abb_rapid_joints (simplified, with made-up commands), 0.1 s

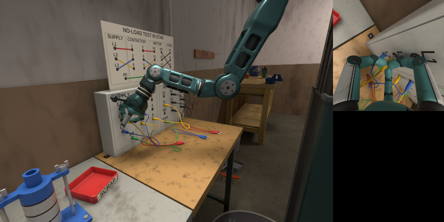R joints -28 18 91 22 -75 77, 563 248 161, 68 0 -74, 35 -88 32, 7, tips 0 -14 136, 6 4 132, -13 7 136. Torso joints 744. Base. Camera 47 667 381, 56 -79 -27, -82 -57 -4
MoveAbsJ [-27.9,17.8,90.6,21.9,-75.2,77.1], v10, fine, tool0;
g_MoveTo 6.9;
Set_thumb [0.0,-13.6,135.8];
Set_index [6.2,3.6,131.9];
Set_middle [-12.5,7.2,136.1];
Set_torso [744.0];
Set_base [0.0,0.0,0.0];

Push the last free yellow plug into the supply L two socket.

MoveAbsJ [-29.7,13.9,92.6,18.5,-67.1,74.4], v200, fine, tool0;
g_MoveTo 0.0;
Set_thumb [0.0,-5.2,129.9];
Set_index [2.0,1.0,129.7];
Set_middle [-1.5,-1.3,126.6];
Set_base [-0.3,0.0,0.0];
